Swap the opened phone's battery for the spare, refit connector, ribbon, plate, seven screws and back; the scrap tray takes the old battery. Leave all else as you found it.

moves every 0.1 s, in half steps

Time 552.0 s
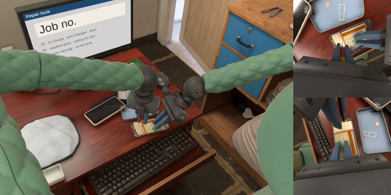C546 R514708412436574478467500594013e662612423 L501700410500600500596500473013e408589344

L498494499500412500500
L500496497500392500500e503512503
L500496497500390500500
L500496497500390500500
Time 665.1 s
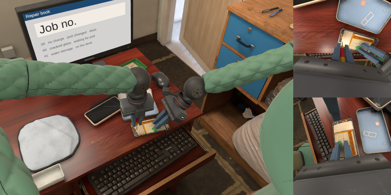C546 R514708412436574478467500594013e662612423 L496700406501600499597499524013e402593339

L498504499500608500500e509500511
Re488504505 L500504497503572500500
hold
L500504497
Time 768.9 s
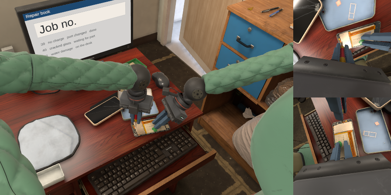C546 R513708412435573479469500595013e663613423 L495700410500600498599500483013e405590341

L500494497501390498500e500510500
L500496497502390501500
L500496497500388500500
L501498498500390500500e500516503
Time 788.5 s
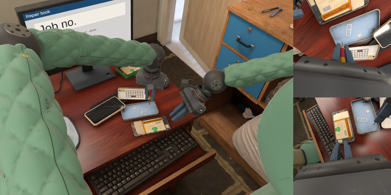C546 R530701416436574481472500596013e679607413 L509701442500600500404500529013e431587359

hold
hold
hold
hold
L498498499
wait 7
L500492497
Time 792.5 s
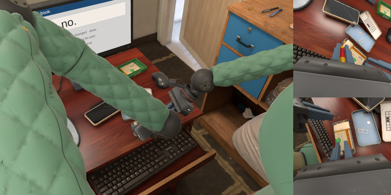C546 R518700414436574481472500596013e669608420 L495698401454568557572491569013e437568359

R474524481e460510521 L496530459548514560500e617600567
R483520483 L499528470537508545500e558614540
R488514487 L497526479523502528500e515606516
R491506489 L498520487512500513500e496568505
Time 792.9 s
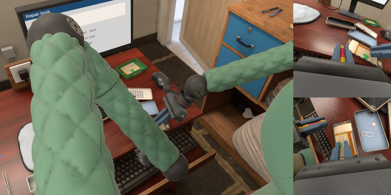C546 R514705412436574481472500596013e663610423 L495705395442532575579500562013e452587369

L497512495e489538498
Le491516498
hold
hold
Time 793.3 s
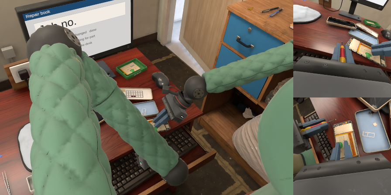C546 R513705411436574481472500596013e662610423 L494707394441529575579500562013e450592368

hold
hold
hold
hold
L501498498e490512496
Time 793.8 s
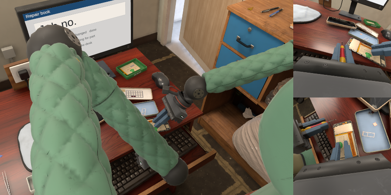C546 R513705411436574481472500596013e662610424 L494707395441529575579500562013e450592368

L500500500e475522492
L498502499e474528491
Le477522490
L500502497
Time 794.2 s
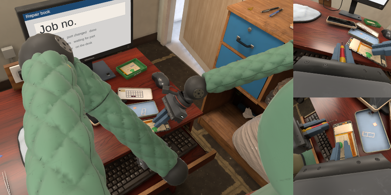C546 R513705411436574481472500596013e662610424 L494707395441530575578500562013e445596366

hold
L501500498
L500500497
L500502497
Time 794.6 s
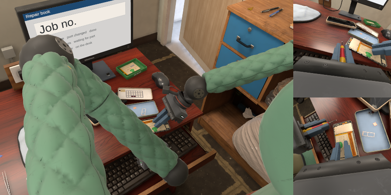C546 R514705411436574481472500596013e662610423 L495708395441529575579500562013e445597366

hold
hold
L498502499
hold
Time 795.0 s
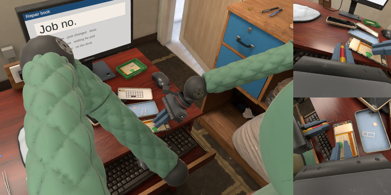C546 R513705411436574481472500596013e662610424 L495708395441528575579500562013e445598367

hold
hold
hold
hold
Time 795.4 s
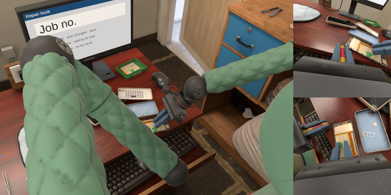C546 R513705411436574481472500596013e662610424 L495708395441529575579500562013e445598367

L501500496
L502500494
L502498491
L504496490
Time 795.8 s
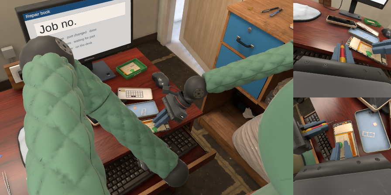C546 R513705411436574481472500596013e662610424 L495708394441529575579500562013e445598366

L508490488
L509484487
L506486490
hold
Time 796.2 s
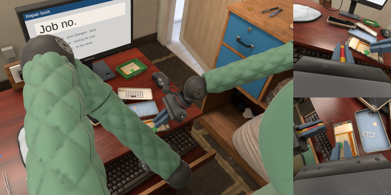C546 R513705411436574481472500596013e662610423 L496706392441530575579500562013e446597367

hold
hold
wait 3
R484496494505496491487 L493498502495500496500
R468494491510490479500 L486496507489500491500
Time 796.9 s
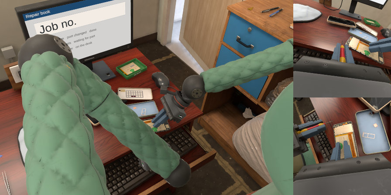C546 R511705411439577481470499595000e660610425 L496706393441532574578500562013e445597366

R445492487517482468500 L482496508486500488500
R431490485523476459500 L484496510488500490500
R427488484524474454500e336460559 L490498505492500493500
R427484487524476454500e318454549
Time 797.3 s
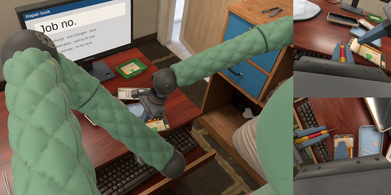C546 R498704409467594486454497588000e634604436 L493706395444541572578500562013e438593363

R430484487524476454500e313450536
R434486488524476454500
R452500482519480463500
R473516476514486475500
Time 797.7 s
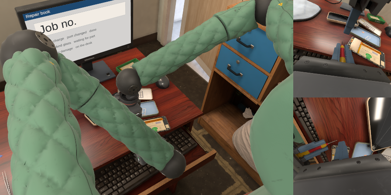C546 R486703406496600498440500580000e599594441 L493706395444541572579500562013e438593364

R495528478508492488500
R507526482
R508514491
hold
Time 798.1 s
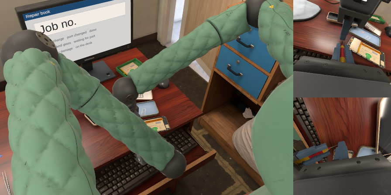C546 R486708403500600500438500578000e593596441 L494706395444541572578500562013e438593363

hold
hold
hold
hold
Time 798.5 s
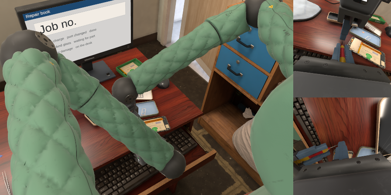C546 R486708403500600500438500578000e592596441 L493706395444541572578500562013e438593363

hold
hold
L500502497498500499500
R500498497 L500506497
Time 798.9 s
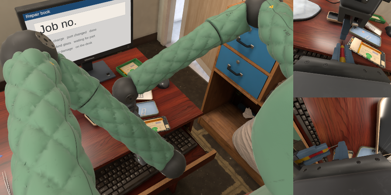C546 R486708403500600500438500578000e592596441 L493707395444542571578500562013e438593363

R500506497 L500504497498500499500
R503512497
R503512497
R501506498
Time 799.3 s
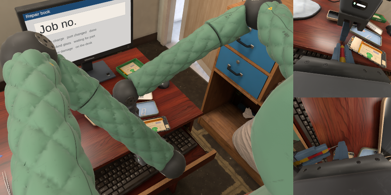C546 R487710403500600500438500578000e592598441 L493707395444542571578500562013e438593363

R500500497501500498500
R500500497
hold
hold
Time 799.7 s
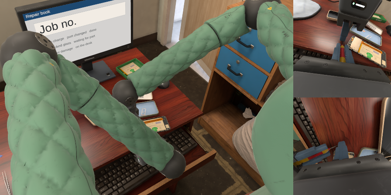C546 R487710403500600500438500579000e592598441 L493707395444542571578500562013e438593363

hold
L501496496
L504496493
L506494490
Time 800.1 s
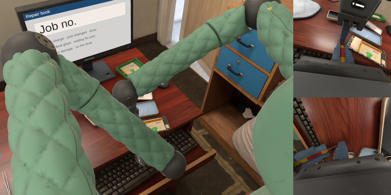C546 R487710403500600500438500579000e592598441 L494707394444542571578500562013e438593363

L508492488
hold
R498498499 L501496493
R498496499
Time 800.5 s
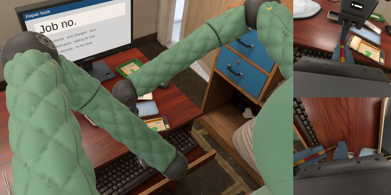C546 R486710403500600500438500578000e592598441 L495706393444542571578500562013e438594364

R498494499
R497484500
R496474502
R497480500
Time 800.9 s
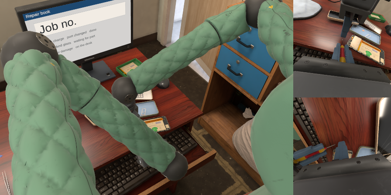C546 R486707404500600500438500578000e592597441 L495706393444542571578500562013e438594363

R498490499
Re494500500
hold
hold
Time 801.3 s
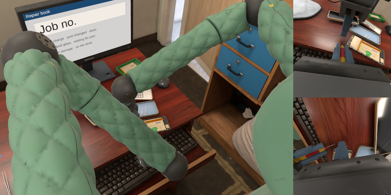C546 R486707404500600500438500578000e592595441 L495706393444542571578500562013e438593364

hold
R492478509 L500498497502506501500
R489462522497502503513e506484500 L498500496502510501500
R515462526490510518500e568486501 L498500496502510501500
R550474522484520534500e637508497 L498500496503510503500e498500499
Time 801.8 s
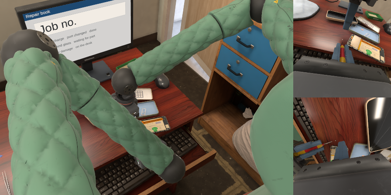C546 R485702407498600498439500579000e598592441 L494707392447542574581500558013e439592364

R574484519480524541500e676534485 L500500497e506496502
R581490517478524544500e685546472 L500498497e506494502
R580494514478524544500e681550458 Le500498500
R579494513478524544500e672550445
